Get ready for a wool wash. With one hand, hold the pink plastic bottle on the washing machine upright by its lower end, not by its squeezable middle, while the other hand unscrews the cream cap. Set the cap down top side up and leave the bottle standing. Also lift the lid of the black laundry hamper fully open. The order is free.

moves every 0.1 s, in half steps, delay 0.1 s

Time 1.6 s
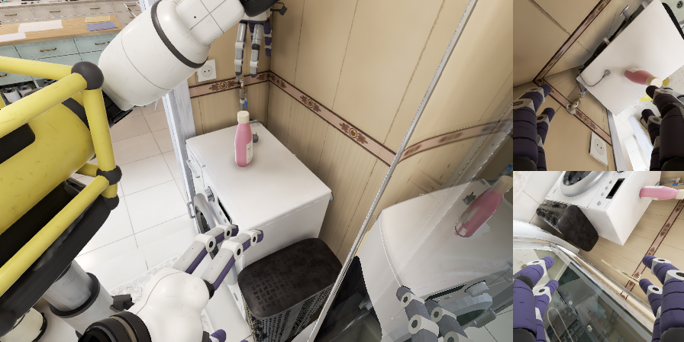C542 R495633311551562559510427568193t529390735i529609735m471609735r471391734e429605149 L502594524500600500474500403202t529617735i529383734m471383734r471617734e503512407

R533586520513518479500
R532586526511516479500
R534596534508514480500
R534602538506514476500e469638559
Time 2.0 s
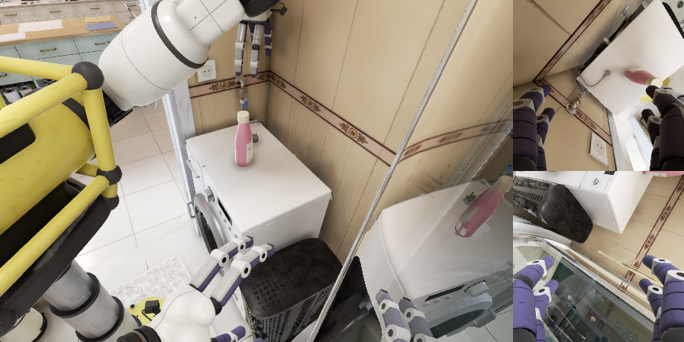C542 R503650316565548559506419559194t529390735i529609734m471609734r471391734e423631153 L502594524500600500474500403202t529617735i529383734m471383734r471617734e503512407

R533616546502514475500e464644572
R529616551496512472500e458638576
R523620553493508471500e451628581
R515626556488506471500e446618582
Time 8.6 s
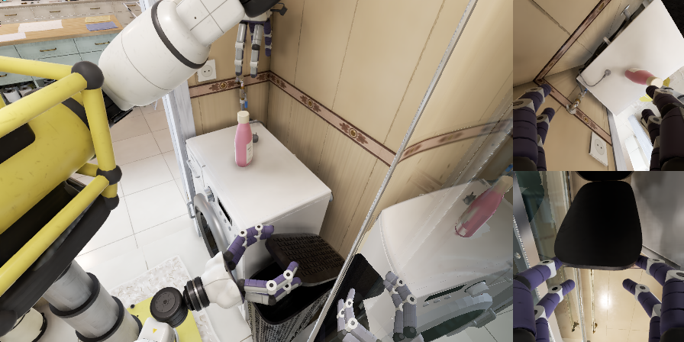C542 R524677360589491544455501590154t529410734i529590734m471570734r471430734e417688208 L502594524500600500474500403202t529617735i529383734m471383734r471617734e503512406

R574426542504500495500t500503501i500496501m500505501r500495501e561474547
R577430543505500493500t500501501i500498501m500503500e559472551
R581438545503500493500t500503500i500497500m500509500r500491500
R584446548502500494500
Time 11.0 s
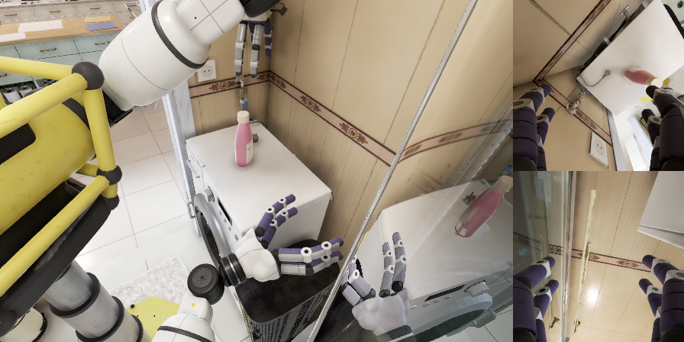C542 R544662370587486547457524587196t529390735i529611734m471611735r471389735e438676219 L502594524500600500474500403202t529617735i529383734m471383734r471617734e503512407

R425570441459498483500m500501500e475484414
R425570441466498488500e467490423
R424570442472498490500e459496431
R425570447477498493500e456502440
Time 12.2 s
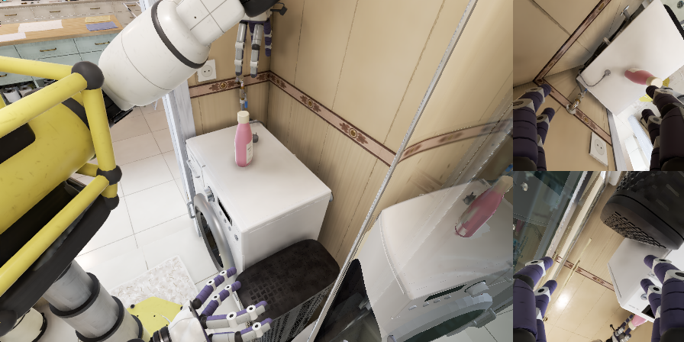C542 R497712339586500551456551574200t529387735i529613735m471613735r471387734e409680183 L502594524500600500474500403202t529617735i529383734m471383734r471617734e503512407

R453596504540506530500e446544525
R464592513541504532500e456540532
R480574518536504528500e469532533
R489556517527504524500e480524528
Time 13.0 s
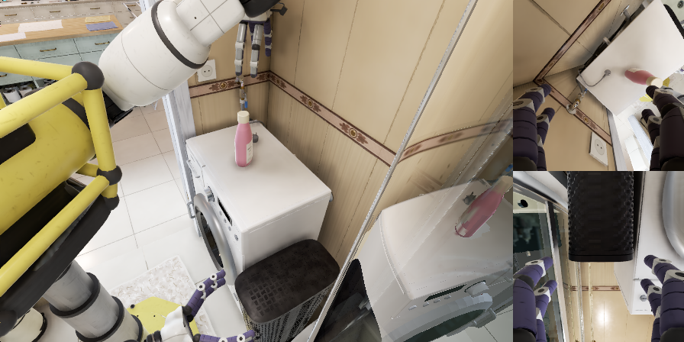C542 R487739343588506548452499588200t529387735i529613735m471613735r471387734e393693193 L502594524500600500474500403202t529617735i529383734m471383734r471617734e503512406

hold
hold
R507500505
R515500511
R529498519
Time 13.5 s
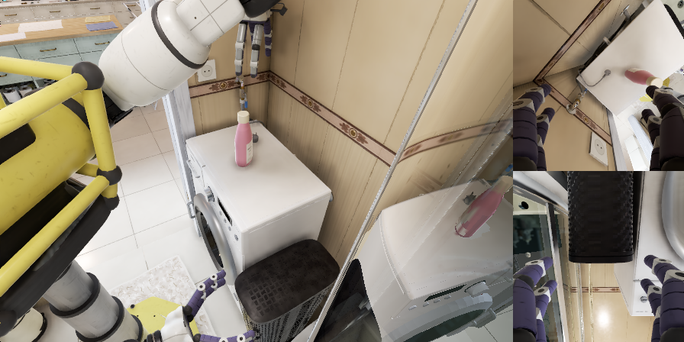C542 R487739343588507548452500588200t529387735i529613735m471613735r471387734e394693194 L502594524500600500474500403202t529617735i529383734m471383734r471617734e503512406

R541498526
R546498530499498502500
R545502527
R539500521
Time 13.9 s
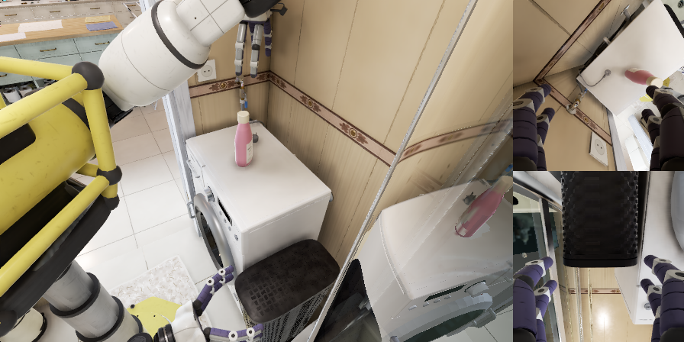C542 R495739348587506548452500588200t529387735i529613735m471613735r471387734e398694199 L502594524500600500474500403202t529617735i529383734m471383734r471617734e503512406

R532500518e525498519
R519500512e519496512
R510500506
R504500502
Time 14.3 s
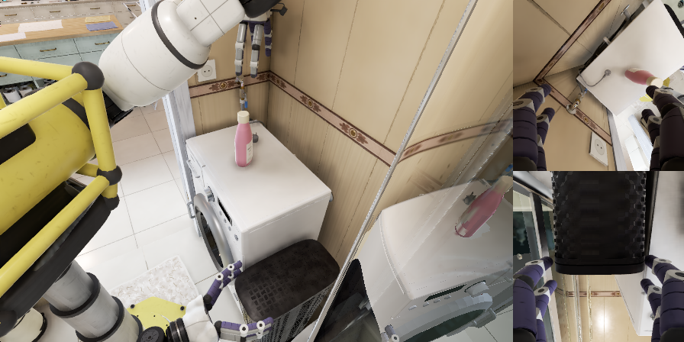C542 R502739352587507548451500587200t529387735i529613735m471613735r471387734e403694203 L502594524500600500474500403202t529617735i529383734m471383734r471617734e503512406

hold
hold
hold
Rt500506500i500494500m500494500r500506500
Rt500512500i500488500m500488500r500512500
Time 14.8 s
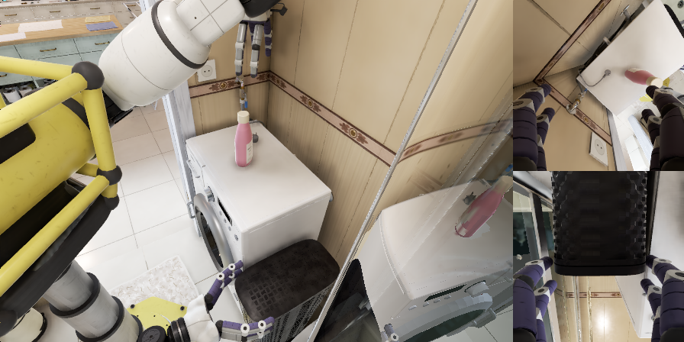C542 R502739352587507549451500587200t529387735i529613735m471613735r471387734e403693203 L502594524500600500474500403202t529617735i529383734m471383734r471617734e503512406

Rt500512500i500488500m500489500r500512500
Rt500508500i500501500m500489500r500512500
Rt500494500m500489500r500512500
Rm500489500r500512500
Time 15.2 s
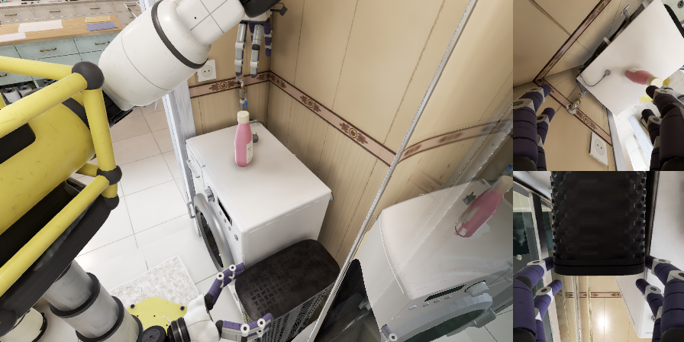C542 R502739353587507549451500587185t529397734i529607734m471600735r471401735e403693204 L502594524500600500474500403202t529617735i529383734m471383734r471617734e503512406

Rm500489500r500512500
Rm500496500r500505500
Rm500496500r500504500
Rt500507500i500498500m500499500
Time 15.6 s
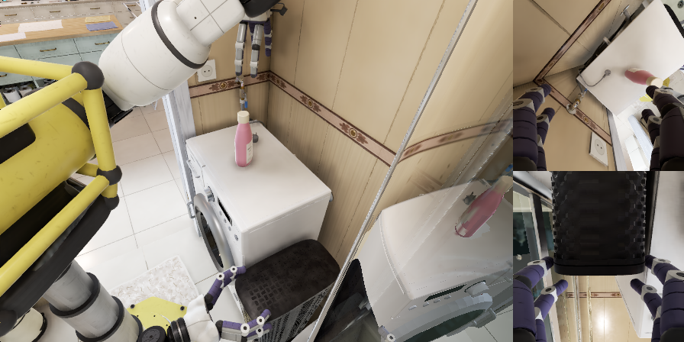C542 R502739352587507549451500587193t529390734i529609734m471588735r471415735e403693203 L502594524500600500474500403202t529617735i529383734m471383734r471617734e503512406

Rt500511501i500493502m500494501r500507501
Rt500513502i500487503m500489501r500512501
Rt500511502i500485504m500487501r500514501
hold
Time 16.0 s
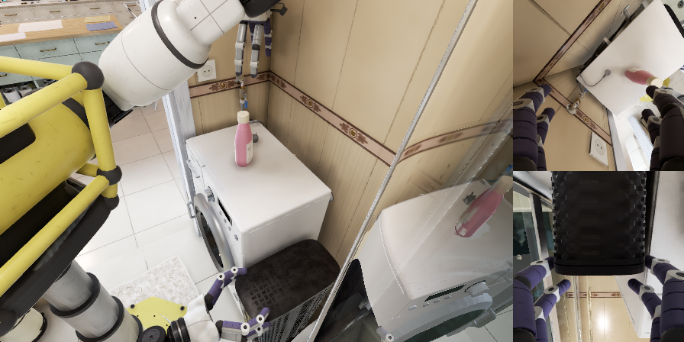C542 R502739352587507549451500587184t529398735i529607735m471580736r471423735e403693203 L502594524500600500474500403202t529617735i529383734m471383734r471617734e503512406

Rt500514501i500481502m500490499r500510499
hold
hold
hold
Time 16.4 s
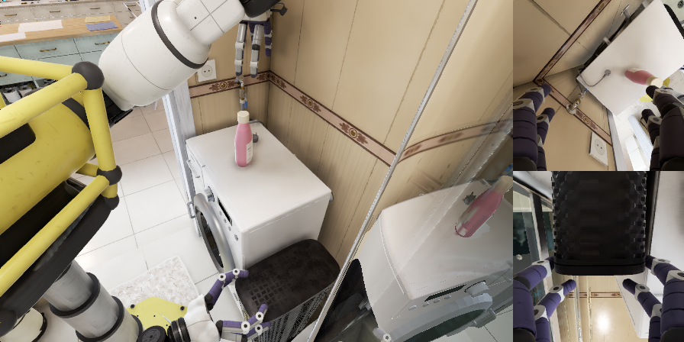C542 R503739352587507548451500587182t529399734i529607734m471569735r471434735e403693203 L502594524500600500474500403202t529617735i529383734m471383734r471617734e503512406

hold
R500494500501500498500
R501486498
R502472494502500496500
R505460489503500493500
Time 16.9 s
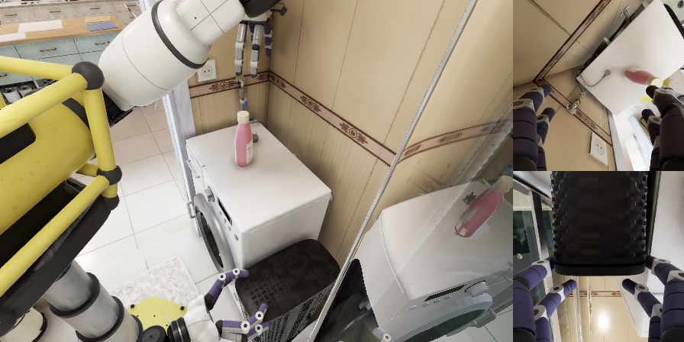C542 R503738352587506548452500588182t529399734i529607734m471568735r471435734e403694203 L502594524500600500474500403202t529617735i529383734m471383734r471617734e503512406

R511448485506500492500e508488480
R515436485506500490500e513484479
R518420494505500487500e514486486
R519406506506502485500e517490496
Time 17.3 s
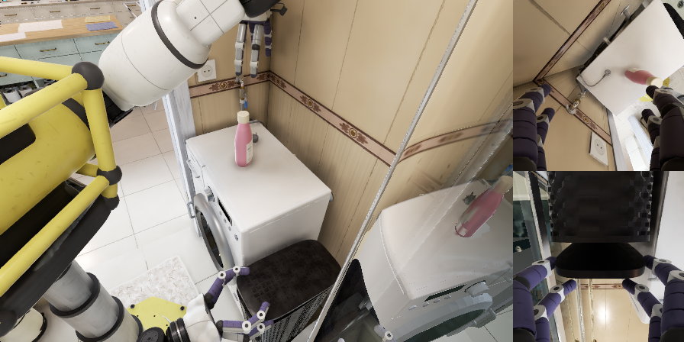C542 R504727350587500549451499587182t529400734i529607733m471568735r471435734e404691199 L502594524500600500474500403202t529617735i529383734m471383734r471617734e503512407

R525402513507502483500e521492507
R531406515507502483500e525494513
R535404519508502486500e532492518
R541406521507502488500e535492521
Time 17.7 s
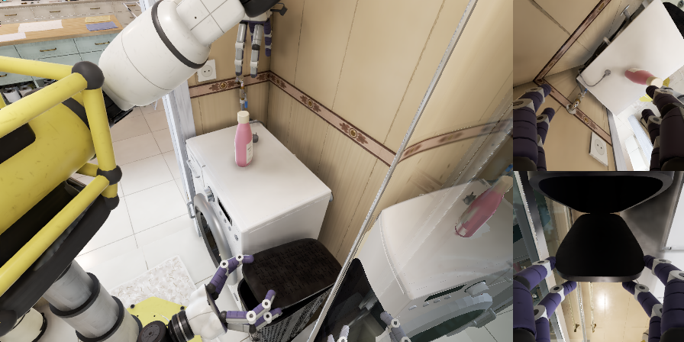C542 R509707352587490549451500587181t529400734i529607733m471568735r471435734e409688199 L502594524500600500474500403202t529617735i529383734m471383734r471617734e503512406

R546408526505502487500e539490527
R549414527505502487500e542488530
R555420529506502490500e544486536
R560424532506502492500e547486537
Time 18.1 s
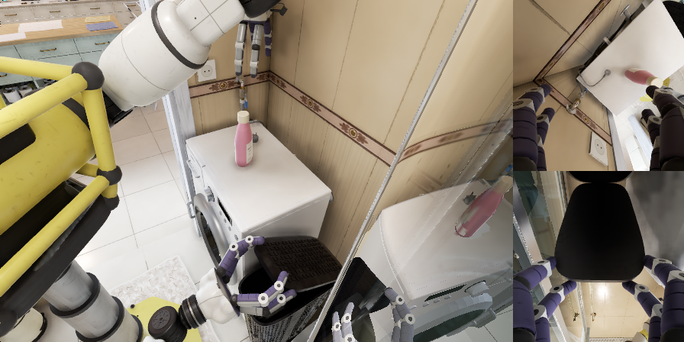C542 R518687357586481548451500587180t529400734i529606733m471568735r471435734e417686203 L502594524500600500474500403202t529617735i529383734m471383734r471617734e503512406

R563428537503500493500e548484540
R564434538503500493500e548482542
R569438537e548478546
R573444539502502496500e549476549
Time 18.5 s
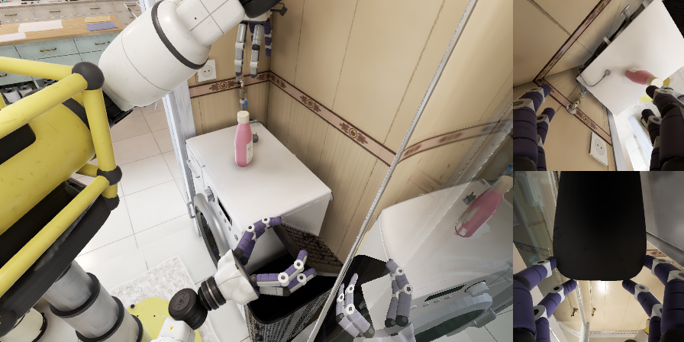C542 R531670365584475547451500587180t529401734i529606733m471568735r471435734e428682212 L502594524500600500474500403202t529617735i529383734m471383734r471617734e503512406

R576448542502500496500e550474551
R579454544e550474556
R581462545e548472557
R585466546e548468561
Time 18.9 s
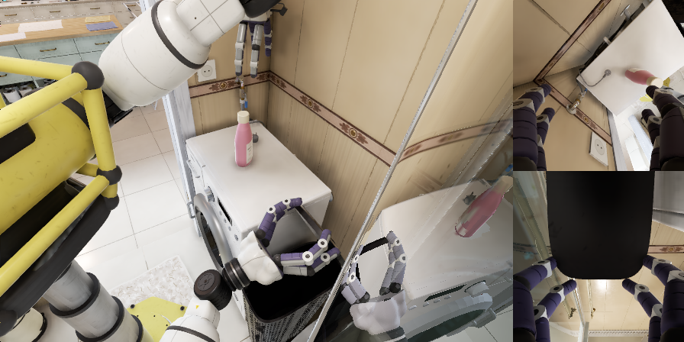C542 R548659374584471547451500587179t529401734i529606733m471568735r471435734e439676223 L502594524500600500474500403202t529617735i529383734m471383734r471617734e503512406

R587472547e547466565
R587480547e544466566
R581488545e538468564
R576492542498502504500e533468561
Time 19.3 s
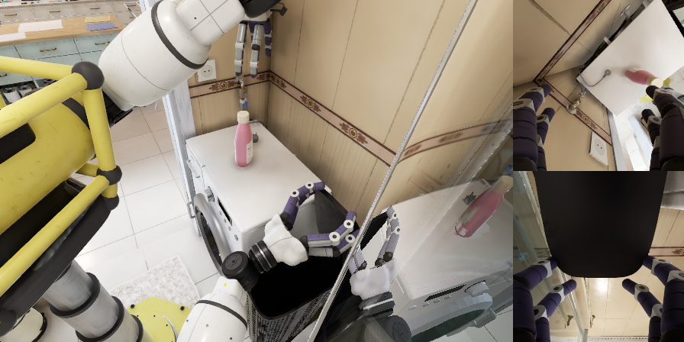C542 R566652384583471547451500587179t529401734i529605733m471568735r471435734e449669237 L502594524500600500474500403202t529617735i529383734m471383734r471617734e503512406

R565498536498502506500
R557502530
R546506524497500507500i500481504
R536508517
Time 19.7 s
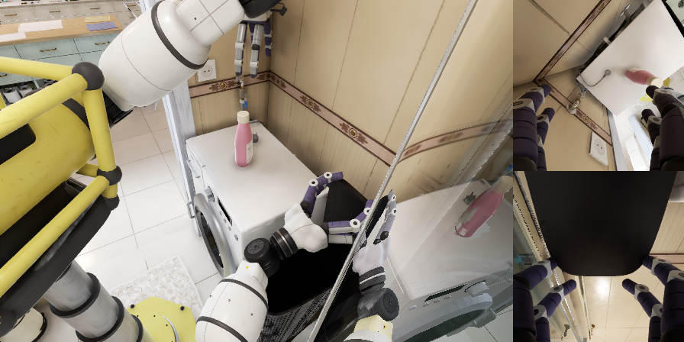C542 R581650393584471547451500587179t529401734i529605733m471568735r471435734e455663250 L502594524500600500474500403202t529617735i529383734m471383734r471617734e503512406

R523508512
R512508507t501510501i500483503m500501500r500499500
R506508502t501508501i500487503m500504500r500496500
Rt501507501i500489503m500507500r500493500
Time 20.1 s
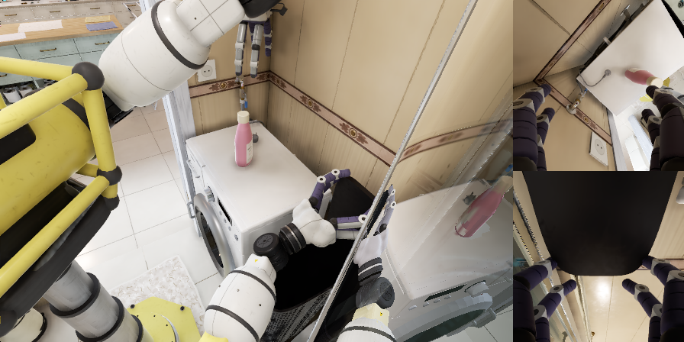C542 R587650396584474547451500587179t529400734i529605734m471568735r471435734e457660255 L502594524500600500474500403202t529617735i529383734m471383734r471617734e503512406

Rt500506501i500491502m500508500r500492500
Rt500505501i500492502
Rt500508501i500487503m500499500r500501500
Rt501512502i500482504m500493500r500507500
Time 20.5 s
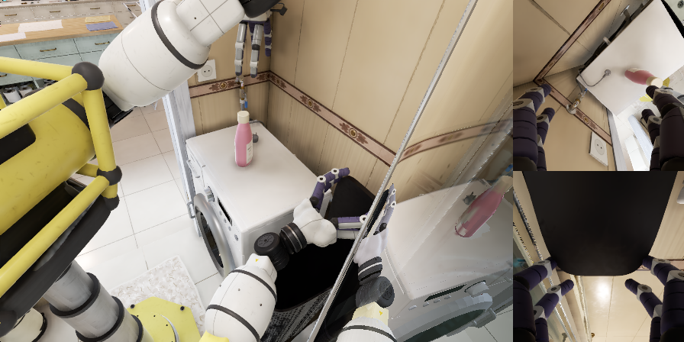C542 R587650396584474547451500587180t529400734i529605734m471576735r471427734e457660255 L502594524500600500474500403202t529617735i529383734m471383734r471617734e503512406

Rm500492500r500508500
Ri500482504
hold
R498506499
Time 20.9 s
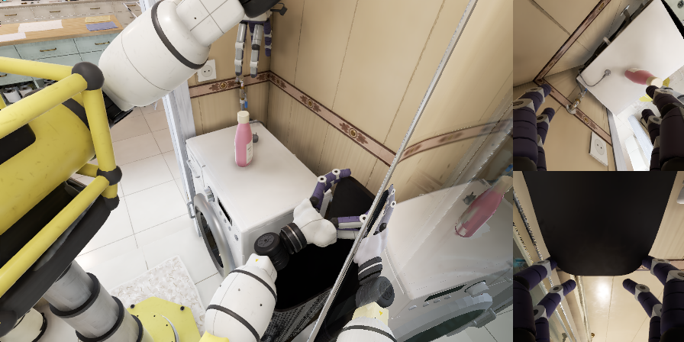C542 R587650396584474547451501587179t529400734i529604734m471569735r471434734e457660255 L502594524500600500474500403202t529617735i529383734m471383734r471617734e503512406

hold
R500502500
R500500500
R500498500
R502498501
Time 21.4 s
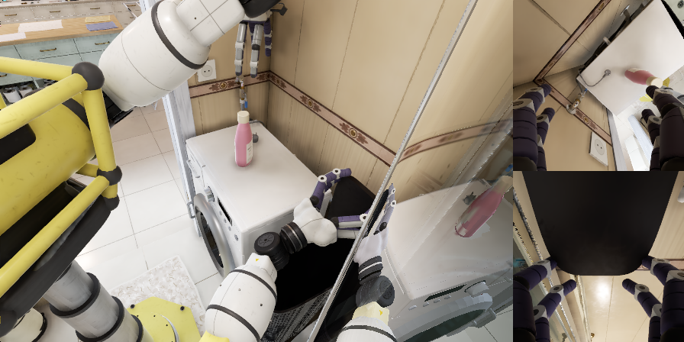C542 R587649396584474547451501587179t529400734i529604734m471568735r471435734e457660255 L502594524500600500474500403202t529617735i529383734m471383734r471617734e503512406

R502498501
hold
hold
hold
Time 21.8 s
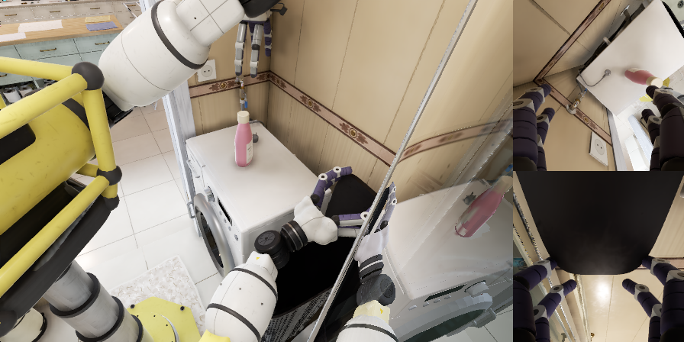C542 R587648396584474547451501587179t529400734i529604734m471568735r471435734e457659255 L502594524500600500474500403202t529617735i529383734m471383734r471617734e503512406

hold
hold
R501508498t500509502i500485503
R499506497t500504501i500494501
Rt500499500i500501500m500501500r500499500
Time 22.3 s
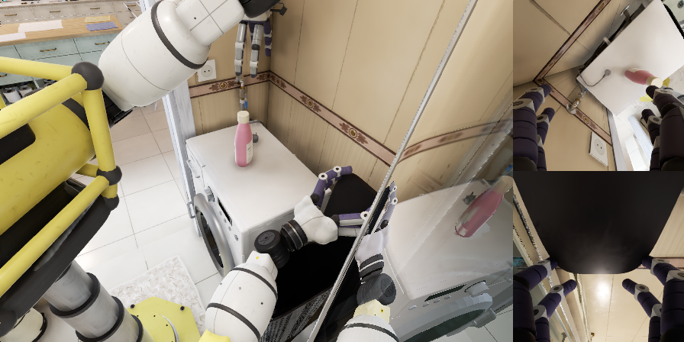C542 R587647396584474547451500587179t529400734i529605734m471568735r471435734e457659255 L502594524500600500474500403202t529617735i529383734m471383734r471617734e503512406

R499506497t500498500i500503500m500503500r500497500
R493506495t500495499i500504500m500505500r500495500
R483504489t501490499i500511500m500524500r500477500
R469502481t501483499i500511500m500538500r500457500e494508467
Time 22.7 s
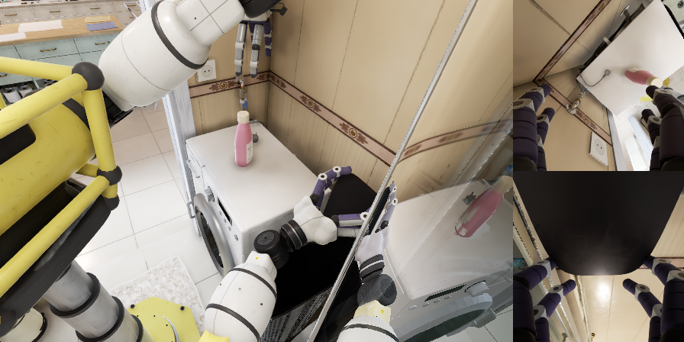C542 R587648396584475547451500587186t529397734i529609734m471571735r471433735e457660254 L502594524500600500474500403202t529617735i529383734m471383734r471617734e503512406

R458500476t501488501i500507501m500536500r500461500
R452500475t500498501i500500501m500522499
R454502476t500505501i500497501
R465500481
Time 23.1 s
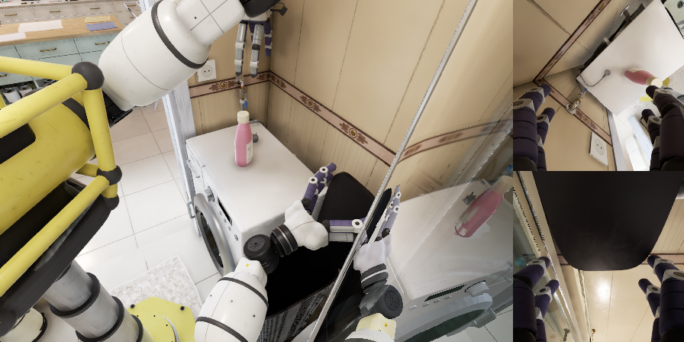C542 R579648391585475547452500587202t530383734i529619734m471610735r471390735e455663246 L502594524500600500474500403202t529617735i529383734m471383734r471617734e503512407

R479498489t500503500
R491500496i500499500
Ri500496500
R500500500i500495500
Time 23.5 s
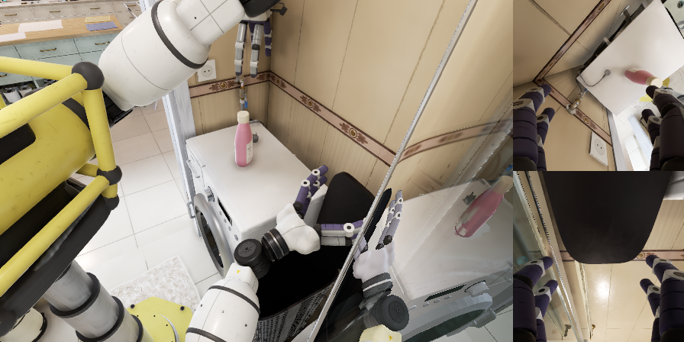C542 R573648388585475547451500587202t530388734i529617735m471612735r471389735e453665241 L502594524500600500474500403202t529617735i529383734m471383734r471617734e503512407

hold
R497502501t500506501i500495500m500495500r500505500 Lt500494500i500506500m500506500r500494500
R490508504497504503500t500512501i500488500m500489500r500511500 L499502497500504500500t500488500i500512500m500512500r500488500
R475516509492508503500t500511500m500489500r500511500 L499502493499512502500t500489500i500512500m500512500r500488500
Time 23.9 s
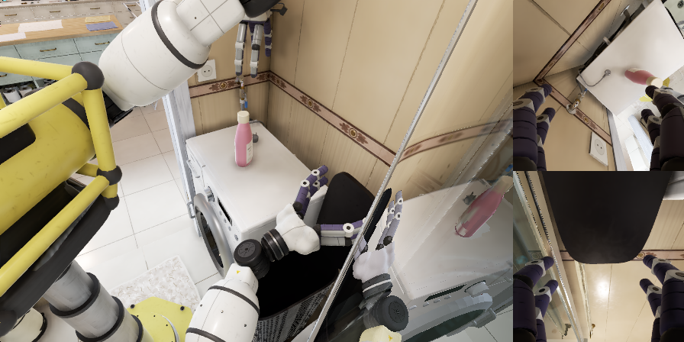C542 R573648388585475547452500588192t530392735i529609735m471609735r471392735e452665241 L502594524500600500474500404201t529613735i529387735m471387735r471613735e503512406

R451526519482514506500t500508499i500489499m500490499r500511499e494510515 L497504486498522504500t500491500i500511500m500511500r500489500
R429536525474520511500t500504499i500489499m500490499r500511499e492512525 L498506478496534505500t500494500i500511500m500511500r500489500
R412534528468524515500t500504500i500489500m500489500r500511500e492512540 L498510469493546506500t500495500i500511500m500511500r500489500
R409526527463526517500t500506500i500488500m500488500r500512500e493508553 L496510464493556506500t500494500i500511500m500511500r500489500
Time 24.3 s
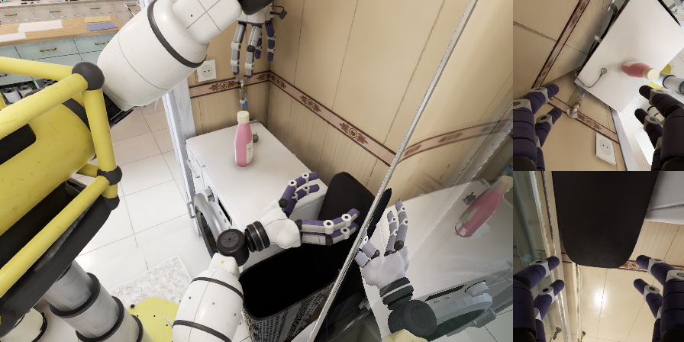C542 R561655391591487540461512592165t530403734i529593734m471594734r471407734e451667244 L502595520497600498454497411173t529601735i529402735m471402735r471598735e501510405

R418510520464522520500t500508500i500487500m500488500r500513500e502498553 L495510459492558503500t500493500i500511500m500511500r500489500
R427492513466516520500t500509500i500488500m500488500r500512500 L498510458490560502500t500492500i500511500m500511500r500489500
R439472505470510520500t500509500i500487500m500488500r500512500 L496512457490560502500t500492500i500511500m500511500r500489500e466466482
R452458501474504520500t500509500i500487500m500488500r500513500 L498512458491558501500t500492500i500512500m500512500r500489500e464464483
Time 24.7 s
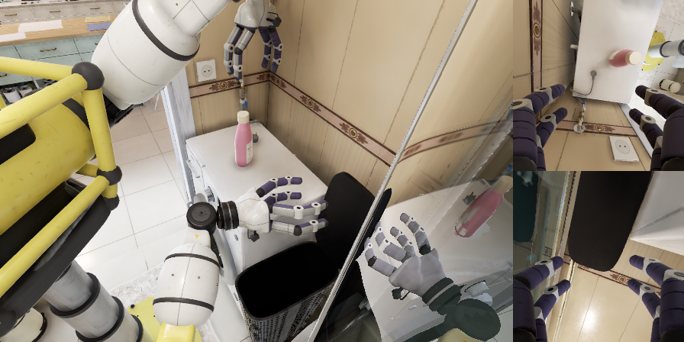C542 R544657394596507528471532590141t530412734i529579734m471580734r471422734e451667253 L501598512493600495420491441151t529592735i529415735m471415735r471584735e495504400

R459448500479496519500t500509500i500488500m500488500r500512500 L499510456489558500500t500491500i500512500m500512500r500488500e463464485
R462442504483490519500t500510500i500488500m500488500r500512500 L498512454490560498500t500491500i500512500m500512500r500488500e460464486
R464442509487482521500t500510500i500495500m500490500r500505500 L497514455491560496500t500491500i500512500m500512500r500488500e459462485
R463442517492476520500t500510500i500495500m500495500r500505500 L495514455490560494500t500490500i500512500m500512500r500488500e455462488
